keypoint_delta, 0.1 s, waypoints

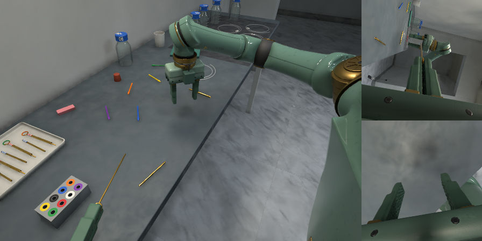R 12 437 619, 0 100 0, 94 0 33, 60. L -153 388 198, 15 1 99, 0 -100 1, 2. Camera 517, 0 66 75, 100 0 0

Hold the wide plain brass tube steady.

R536503603515500474483500528 L499501500502503500502494500
